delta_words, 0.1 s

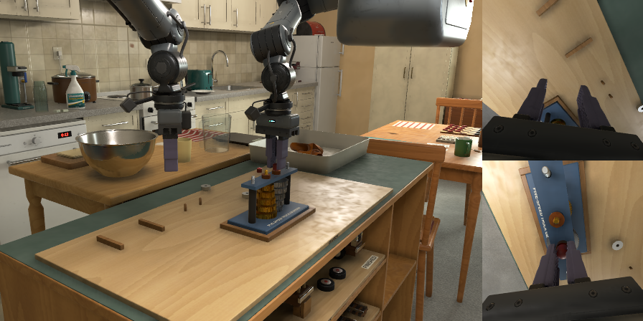R 90 271 1044, 0 100 0, -81 0 58, 17. L -153 247 946, 0 100 0, -17 0 99, 48. Base. Camera 425, 0 25 97, 100 -1 0

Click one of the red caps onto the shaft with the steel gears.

R up 2 tipaway 0 open 10 L right 0 B500500500
